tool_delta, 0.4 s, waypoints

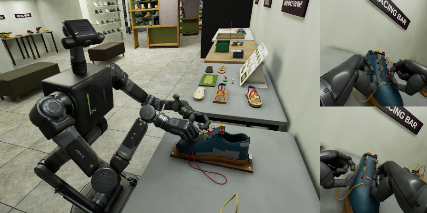R 113 513 646, 57 82 -5, 69 -51 -52, 0, tips 18 38 106, 19 52 108, 7 45 63, -10 42 56, -22 41 51. L 147 514 702, -11 35 -93, -91 34 24, 4, tips 18 -33 107, 18 -61 108, 6 -43 74, -10 -40 66, -21 -39 60. Base. Camera 607, -3 47 88, 100 6 0

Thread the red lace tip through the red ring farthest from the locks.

R503500508500507502500t501506497i501494496m500500500r500500500l500500500 L505502509501499500499t500500500i500500500m500500500r500500500l500500500 B500500500
